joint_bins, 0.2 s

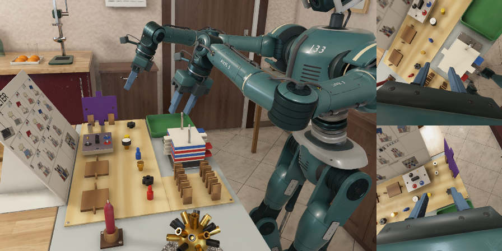R joints 89 38 -79 75 67 -81 -134, 652 -262 195, 47 -7 -88, -16 -99 0, 56. L joints 86 21 -74 96 71 -88 3, 516 7 188, 34 -19 -92, -89 -37 -25, 46. Torso joints 464. Base. Camera 697 840 522, -22 -88 -41, -97 23 2

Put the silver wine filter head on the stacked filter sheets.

128 128 128 128 128 128 128 130 137 104 129 65 151 103 120 106 128 128 128 128
